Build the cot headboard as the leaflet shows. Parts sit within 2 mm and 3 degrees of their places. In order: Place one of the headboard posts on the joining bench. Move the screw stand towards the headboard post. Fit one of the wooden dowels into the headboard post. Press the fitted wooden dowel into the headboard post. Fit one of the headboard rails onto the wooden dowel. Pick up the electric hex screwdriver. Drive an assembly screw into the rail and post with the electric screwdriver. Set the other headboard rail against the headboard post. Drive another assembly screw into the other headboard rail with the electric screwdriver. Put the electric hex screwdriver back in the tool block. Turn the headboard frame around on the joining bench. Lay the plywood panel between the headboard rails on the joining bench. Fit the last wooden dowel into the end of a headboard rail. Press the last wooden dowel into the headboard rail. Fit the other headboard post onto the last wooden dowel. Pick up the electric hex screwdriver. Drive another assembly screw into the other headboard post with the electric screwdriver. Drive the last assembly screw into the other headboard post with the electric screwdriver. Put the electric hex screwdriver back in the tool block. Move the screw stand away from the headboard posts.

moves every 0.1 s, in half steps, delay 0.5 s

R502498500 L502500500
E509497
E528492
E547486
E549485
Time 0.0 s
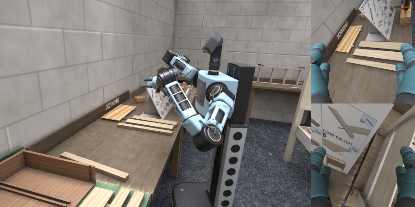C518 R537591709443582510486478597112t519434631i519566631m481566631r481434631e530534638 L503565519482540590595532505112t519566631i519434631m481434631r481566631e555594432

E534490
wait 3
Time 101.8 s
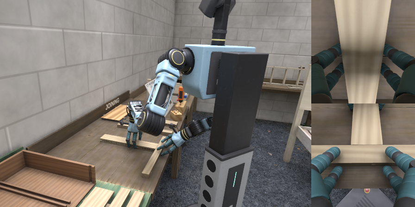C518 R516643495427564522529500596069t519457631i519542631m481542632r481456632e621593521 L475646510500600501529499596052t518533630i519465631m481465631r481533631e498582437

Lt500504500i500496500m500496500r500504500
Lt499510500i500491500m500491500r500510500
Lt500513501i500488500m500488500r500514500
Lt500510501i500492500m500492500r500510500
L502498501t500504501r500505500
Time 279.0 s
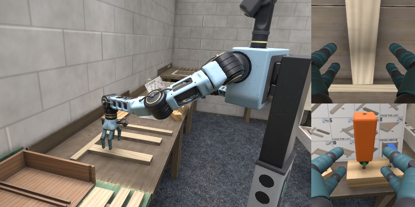C518 R574606646411529535536498593060t519462631i519538631m481538631r481462631e650579556 L448631484500600500472500404081t519548631i519451631m481452631r481549631e505561434

R530382416492490480500 L603492578505454482500m500485500
R527382416491488479500 L600492578505452482500t500507500
R527382419491488479500 L599494580506452480500i500494500
R527382419491488479500 L600492578506452480500r500502500
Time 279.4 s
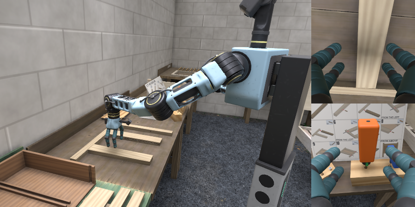C518 R576600642412533534535497594072t519456631i519544631m481544631r481457631e656579555 L454631489503600501481502402058t519539631i519465632m481465631r481535632e506562434

R530380419491490479500 L600492578506454480500e526522527
R530386421492490480500 L602492577505454482500
R521418441495492486500 L602492577505454482500
R511454465 L603492578505452482500
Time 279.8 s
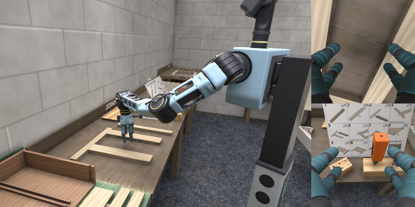C518 R581581630415544528530498595075t519454631i519545631m481546631r481454631e673572554 L470629502512599505507505400074t519546631i519456631m481456631r481545631e509567437

R505480485 L602492580506452480500
R503492494499498499500 L602492580506452480500
L600492578506452483500
L595492573506456483500
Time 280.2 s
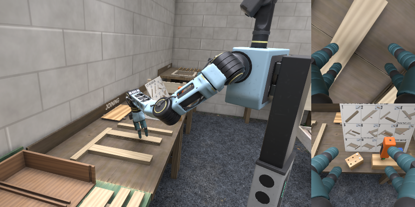C518 R585563617419555521525499597075t519454631i519546631m481546631r481454631e681563557 L487628515519597512533505406076t519546631i519454631m481454631r481546631e513571441

L568494551504468487500
L539496529
hold
hold
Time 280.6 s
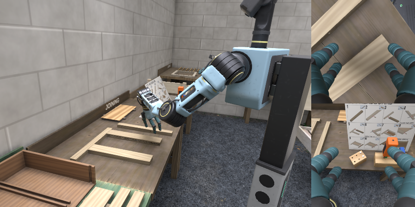C518 R586560615420557519524500597075t519454631i519546631m481546631r481454631e683560558 L503627529525595521558503418076t519546631i519454631m481454631r481546631e520575446

hold
hold
L501498496 B501499501
B506497503
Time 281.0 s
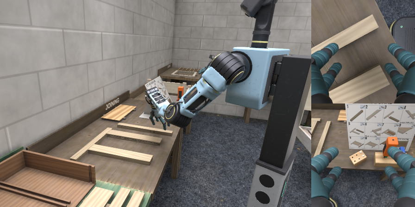C518 R587560615420557519523500597075t519454631i519546631m481546631r481454631e683560558 L514626537527593527571500429076t519546631i519454631m481454631r481546631e526578450

B512493507
B519489511
B525485515
B531482519
B536479522
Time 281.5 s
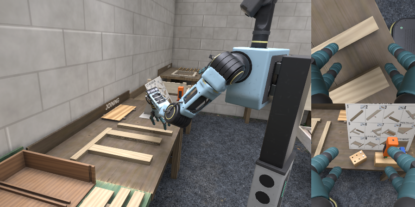C518 R586559615420557519523500597075t519454631i519546631m481546631r481454631e683560559 L514626537527592527571500430076t519546631i519454631m481454631r481546631e526579451

B541477525
B545475527
B549472529
B552470531
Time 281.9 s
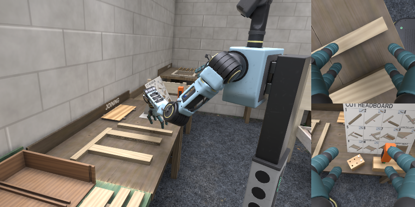C518 R579559622420557517520500598075t519454631i519546631m481546631r481454631e677560569 L509626542526592528573500432076t519546631i519454631m481454631r481546631e524578456

B555469533
B557468535
B559468535
B559467535
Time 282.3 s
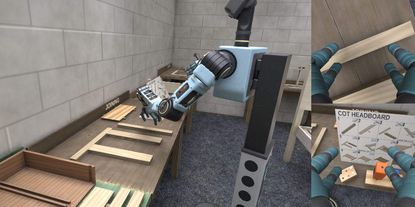C518 R561559638419557510513500599075t519454631i519546631m481546631r481454631e662560593 L497626553524592530578500438076t519546631i519454631m481454631r481546631e518578469

B559467535
L501498497 B558468535
B556469534
B554470533
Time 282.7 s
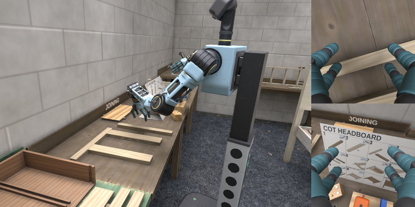C518 R535560658418557502503500600075t519454631i519546631m481546631r481454631e640560623 L480626568521592532584500446076t519546631i519454631m481454631r481546631e510579485

B551471531
B547473528
B542476525
B538478523
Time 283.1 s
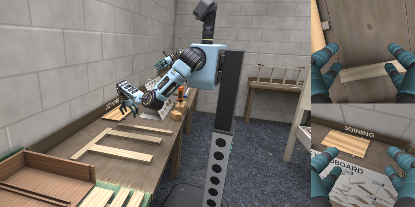C518 R500560679418557492491500600075t519454631i519546631m481546631r481454631e606560660 L457626582517592534590500456076t519546631i519454631m481454631r481546631e495579505

B533481520
R503496495 B527484517
B521488513
B515491509
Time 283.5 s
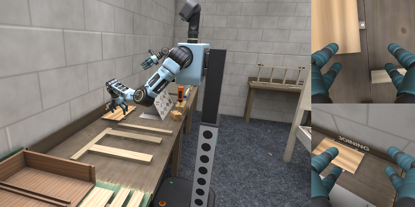C518 R475560690419557485482500598075t519454631i519546631m481546631r481454631e587560677 L440626590514592536593500464076t519546631i519454631m481454631r481546631e486579515

B509495505
hold
hold
L503498497
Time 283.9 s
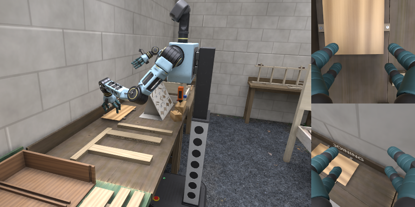C518 R456560697421557480476500597075t519454631i519546631m481546631r481454631e568560691 L427627595512592536595500470076t519546631i519454631m481454631r481546631e478579523

L502498501
hold
hold
hold
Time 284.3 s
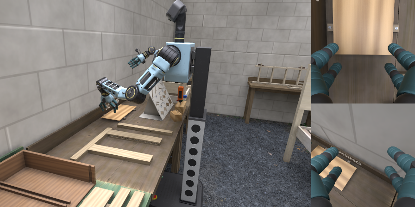C518 R450560699421557479474500597075t519454631i519546631m481546631r481454631e562560695 L423626596511592537596500472076t519546631i519454631m481454631r481546631e476579525

hold
hold
L501500498
hold
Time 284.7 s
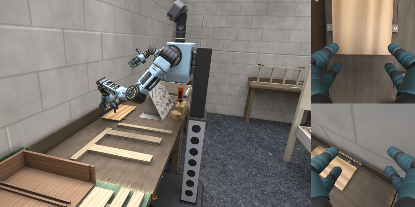C518 R451559699421557479474500597075t519454631i519546631m481546631r481454631e562560695 L424626596511592537596500472076t519546631i519454631m481454631r481546631e476579526

hold
R499500498
R499500496
hold
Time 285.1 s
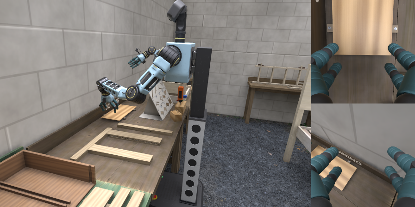C518 R451559699421557479474500597075t519454631i519546631m481546631r481454631e562560695 L424626596511592537596500472076t519546631i519454631m481454631r481546631e476579526

hold
hold
hold
R500500494500498500500
R494508487499494498500
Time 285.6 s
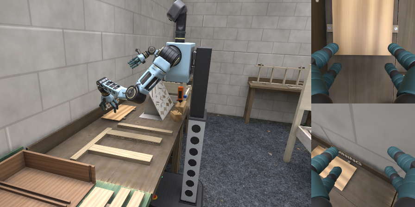C518 R450560699421557479474500597075t519454631i519546631m481546631r481454631e562560695 L424626596511592537596500472076t519546631i519454631m481454631r481546631e476579526

R485520475499488498500
R475534461499482496500
R467550447498476494500
R462562432500468492500
R459574418502462491500
R459584405504456491500e438504501
R461594399506452490500e434498502
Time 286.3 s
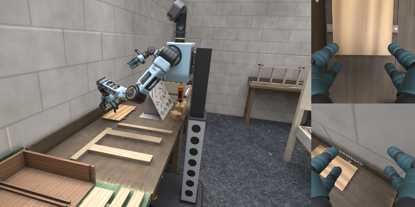C518 R449561697422558477472501596075t519454631i519546631m481546631r481454631e561560695 L424626596511592537596500472076t519546631i519454631m481454631r481546631e476579526

R467602397509450487500e431490505
R477608403511448487500e428486503
R489612414517448485500e428478503
R501614429521448486500e430474503
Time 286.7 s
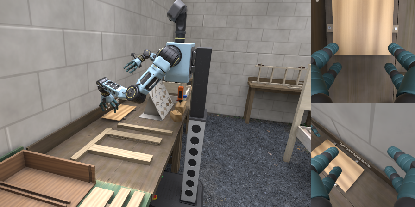C518 R443571687429561464457502590075t519454631i519546631m481546631r481454631e555561696 L424626596511592537596500472076t519546631i519454631m481454631r481546631e476579526

R511614449523450485500e433466504
R520610474527454486500e439462505
R525600499529460486500e443460503
R531592522530464488500e451460503 L501498498
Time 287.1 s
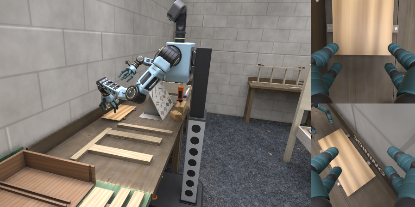C518 R437587671445567450434503575075t519454631i519546631m481546631r481454631e544560696 L424626596511592537596500472076t519546631i519454631m481454631r481546631e476579526

R534580540530468488500e455462502
R533566551528472488500e463462502
R530552556526478489500e469466500
R526540555523484492500e475472501
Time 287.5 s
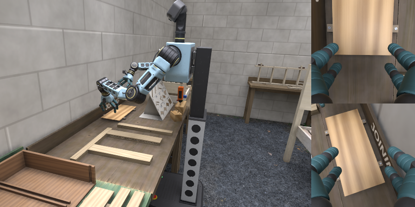C518 R438606661466577445416501554075t519454631i519546631m481546631r481454631e533555697 L424626596511592537596500472076t519546631i519454631m481454631r481546631e476579526

R521528546519488493500e481480499
R515516533513492496500e485484500
R509506518
R506502507504498499500
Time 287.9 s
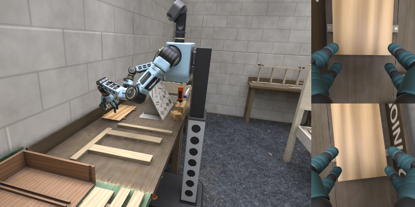C518 R443620666481586453407500537075t519454631i519546631m481546631r481454631e527549698 L424626596511592537596500472076t519546631i519454631m481454631r481546631e476579525

hold
hold
hold
R502528499 L502530499
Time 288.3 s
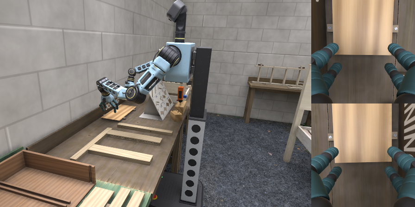C518 R447626675488592462405500530075t519454631i519546631m481546631r481454631e524544698 L424626596511592537596500472076t519546631i519454631m481454631r481546631e476579525

R502558499 L502558499
R502576499 L502576499
R502576499 L502574499
R502564499 L501566498
R501552498 L504554499
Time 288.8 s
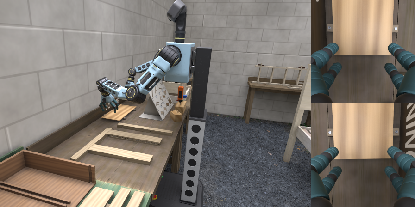C518 R447627676489592463404500529075t519454631i519546631m481546631r481454631e523544698 L424626596511592537596500472076t519546631i519454631m481454631r481546631e476579526

R500534494 L504536501
R499518490 L505518505
R498506486 L505506509
R498498486 L505498511
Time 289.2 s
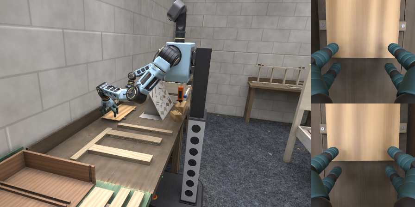C518 R447637676489592463404500529075t519454631i519546631m481546631r481454631e521549695 L424637597511592537596500472076t519546631i519454631m481454631r481546631e477579528

R499486490 L504486507
R500474492 L504474505
R500464492 L503464503
R502462491 L505462503
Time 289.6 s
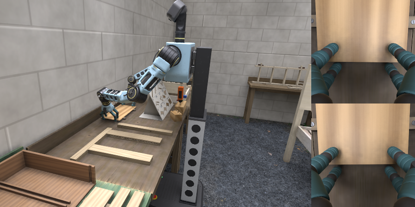C518 R447644676489592463404500529075t519454631i519546631m481546631r481454631e518553692 L424644597511592537596500472076t519546631i519454631m481454631r481546631e477579530

R502470491 L505470503
hold
Lm500499500
hold
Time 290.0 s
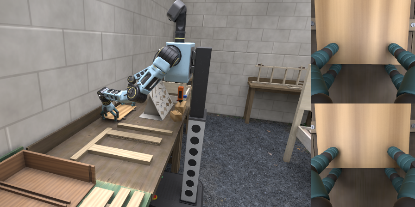C518 R447643675489592463404500529075t519454631i519546631m481546631r481454631e519552692 L424643598511593536596500472076t519546631i519454631m481454631r481546631e477579530

hold
R498464486e500480508 L501464496
R494436472 L498436484
R487432446 L490432457
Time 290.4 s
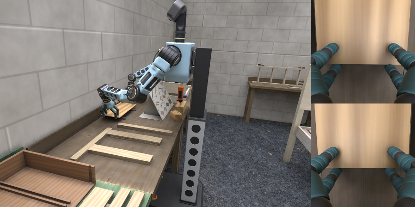C518 R447638675489592464404500529075t519454631i519546631m481546631r481454631e520550694 L424638598511593536596500472076t519546631i519454631m481454631r481546631e477579529

R479450419 L484450428
R474470397 L478472406
R472484392 L475486403
R479492417 L482494428
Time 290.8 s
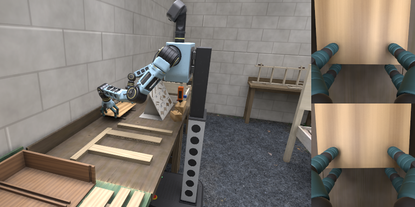C518 R447636674489592463404500529075t519454631i519546631m481546631r481454631e521549695 L424636598511593536596500471076t519546631i519454631m481454631r481546631e477579528

Rm500501501r500500501 L491496461
R497496476
hold
hold
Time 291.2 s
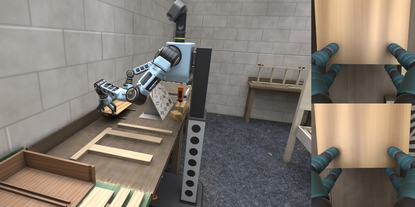C518 R443628661489593464404500529075t519454631i519546631m481546631r481454631e518546695 L420628584511593536596500472076t519546631i519454631m481454631r481546631e477579519

hold
Rr500499500 B500500501
Rm500500499 B500500503
R500498492r500499499 B500501505
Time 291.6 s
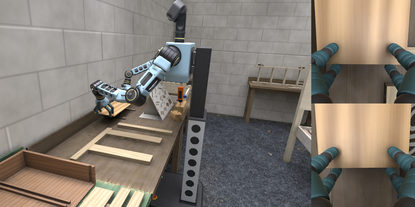C518 R442628656489593464404500529075t519454631i519546631m481546632r481454632e516546693 L419628579511593536596500472076t519546631i519454631m481454631r481546631e477579516

B499501508
B498502510
B497502512
Lr500499500 B497503514
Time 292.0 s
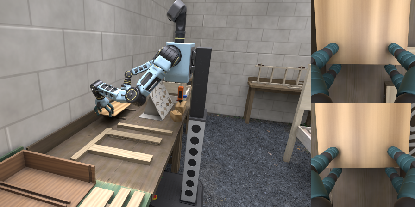C518 R441628656489592464404500529075t519454631i519546631m481547632r481454632e516546693 L419628579511593536596500472076t519546631i519454631m481454631r481546631e477579516

B497503516
B497503516
B497502516
B497503516
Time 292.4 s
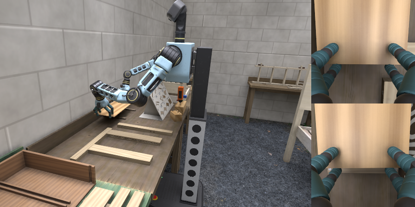C518 R440628652490592463403500526075t519454631i519546631m481546631r481454631e513546692 L419628575510593536597500474076t519546631i519454631m481454631r481546631e478579513

B497503516
B497502515
Lr500500501 B497502513
B498502511
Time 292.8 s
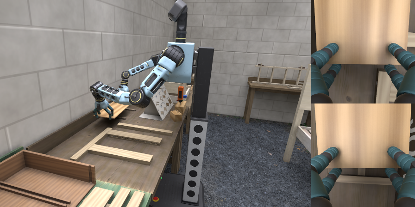C518 R437628644492592463402500521075t519454631i519546631m481546631r481454631e508546688 L421628566508593537598500479076t519546631i519454631m481454631r481546631e483579507

B498502509
Rr500499501 L503498504 B499501506
B499501504
Lr500500499
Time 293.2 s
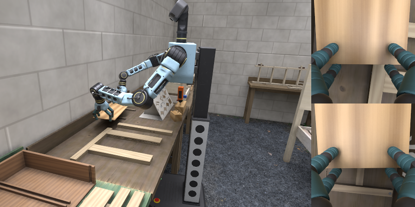C518 R435628638494592463401500517075t519454631i519546631m481546631r481454631e505546685 L422628559506593537599500484076t519546631i519454631m481454631r481546631e487579504

B499501506
Lr500501499 B497502514
Rm500500501 B495504524
Lr500501500 B493506533
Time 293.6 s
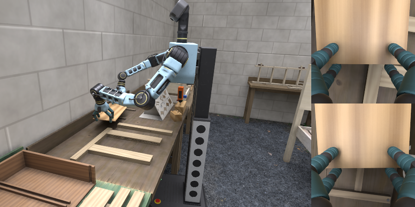C518 R434628634494592462401500515075t519454631i519546631m481546631r481454631e502546683 L423628555505593537599500486076t519546631i519454631m481454631r481546632e489579501

B492507542
Rr500500499 B490508549
B489509556
B487511562
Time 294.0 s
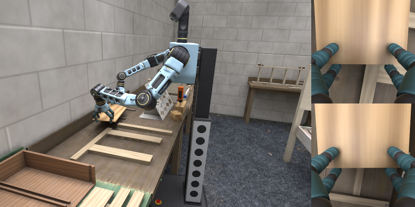C518 R432628629496592462401500510075t519454631i519546631m481546631r481454632e499546679 L425628549504593537600500490076t519546631i519454631m481454631r481546631e494579497

Lm500500501 B486512568
Rm500500499 B485512572
Lr500500501 B484512576
B484513578
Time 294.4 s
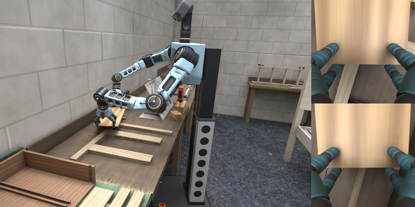C518 R430628609501592462400500498075t519454631i519546631m481546632r481454631e491546670 L432628529499593538600500502076t519546631i519454631m481454631r481546631e504579489

Lm500500499 B484513580
B483513580
B483513580
Rr500500501 B484512578
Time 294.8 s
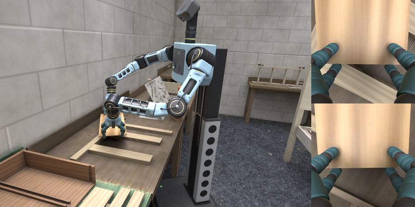C518 R430628577509592463403500477075t519454631i519546631m481546631r481454631e478546650 L450628499491593537597500524076t519546631i519454631m481454632r481546631e528579475

B485512575
B485512571
B486511567
B488510561
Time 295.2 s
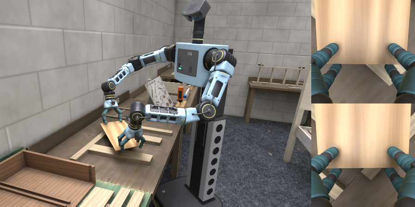C518 R442628536519592467413500451075t519454631i519546631m481546631r481454631e466546616 L481628466481593533587500549076t519546631i519454631m481454631r481546631e567579464

B489509554
Lr500500499 B490508547
Rm500501501 B492507539
B494505531
